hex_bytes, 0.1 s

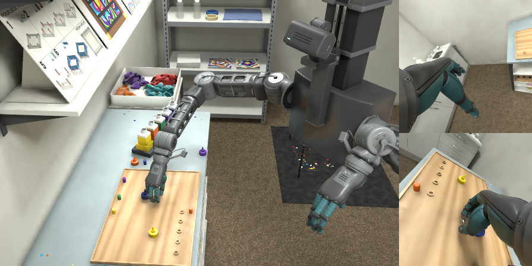R -165 1073 1209, -1 100 0, -40 -1 -92, 28, tips 15 25 125, 24 68 126, 7 69 125, -10 40 66. L 323 725 749, -1 100 0, 81 1 58, 96, tips 15 12 123, 21 -106 124, 4 -106 125, -13 -107 122. Base. Camera 1103, 0 54 84, 100 0 0

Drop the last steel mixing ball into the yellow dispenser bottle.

7FC7FC814800800800B4E800800800800800800800800800800800800800800800800800800000800800800800800800800800800800800800800800800
